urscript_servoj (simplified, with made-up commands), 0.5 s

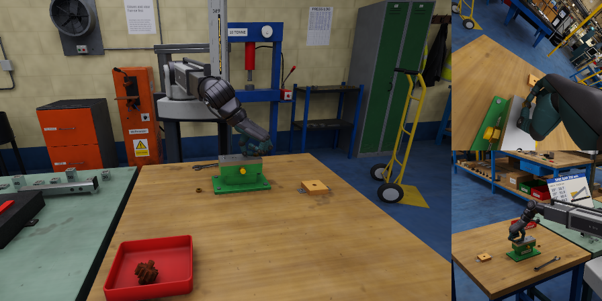R joints -28 87 132 34 -73 -71, 567 394 92, -1 -1 -100, -5 100 -1, 0, tips 18 33 104, 19 61 104, 7 33 78, -8 29 71, -16 30 62. Torso joints 709. Base. Camera 1295 414 394, -92 -15 -36, -15 99 -2
servoj([-0.4853, 1.5140, 0.132, 0.5989, -1.2797, -1.2356])
rq_move(255)
set_thumb([0.018, 0.033, 0.104])
set_index([0.019, 0.061, 0.104])
set_middle([0.007, 0.033, 0.078])
set_ring([-0.008, 0.029, 0.071])
set_little([-0.016, 0.030, 0.062])
set_torso([0.709])
set_base([0.000, 0.000, 0.0000])

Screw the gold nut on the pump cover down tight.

servoj([-0.6402, 1.5046, 0.057, -0.0825, -0.8672, 0.1357])
set_thumb([0.018, 0.039, 0.100])
set_index([0.020, 0.055, 0.101])
set_middle([0.007, 0.031, 0.072])
set_ring([-0.008, 0.029, 0.065])
set_little([-0.017, 0.031, 0.058])
